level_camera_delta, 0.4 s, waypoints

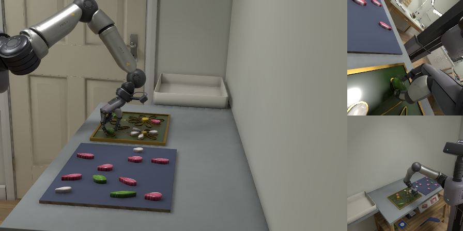R -197 492 1378, 0 100 0, -90 0 -43, 15, tips 13 20 104, 13 58 105, 5 37 55, -8 35 49. Base. Camera 520, 2 30 95, 100 -5 0

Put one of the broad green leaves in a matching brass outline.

R500504501500499500485t501504500i501495499m500500500r500500501 B500500500
